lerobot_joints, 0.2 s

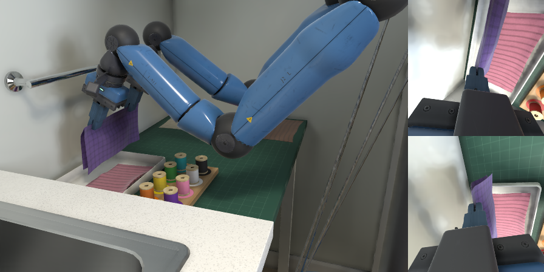R joints -22 37 94 -13 -105 111, 659 -33 177, 47 -4 -88, -88 8 -47, 2. L joints -9 34 98 -2 -104 -87, 673 132 177, 47 -4 -88, -88 7 -47, 2. Torso joints 583. Base. Camera 180 846 437, 26 -90 -35, -96 -27 -3
{"right_j1.pos": -22.1, "right_j2.pos": 36.6, "right_j3.pos": 93.7, "right_j4.pos": -12.9, "right_j5.pos": -104.7, "right_j6.pos": 111.0, "right_grip.pos": 2, "left_j1.pos": -8.7, "left_j2.pos": 34.1, "left_j3.pos": 98.3, "left_j4.pos": -1.7, "left_j5.pos": -104.3, "left_j6.pos": -87.1, "left_grip.pos": 2, "t1.pos": 582.7, "forward.pos": 0.0, "left.pos": 0.0, "turn_left.pos": 0.0}

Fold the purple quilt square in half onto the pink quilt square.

{"right_j1.pos": -24.4, "right_j2.pos": 38.7, "right_j3.pos": 89.6, "right_j4.pos": -13.7, "right_j5.pos": -103.0, "right_j6.pos": 113.3, "right_grip.pos": 0, "left_j1.pos": -5.6, "left_j2.pos": 34.5, "left_j3.pos": 97.5, "left_j4.pos": -0.3, "left_j5.pos": -103.8, "left_j6.pos": -89.4, "left_grip.pos": 0, "t1.pos": 582.7, "forward.pos": -0.1, "left.pos": 0.0, "turn_left.pos": 0.0}
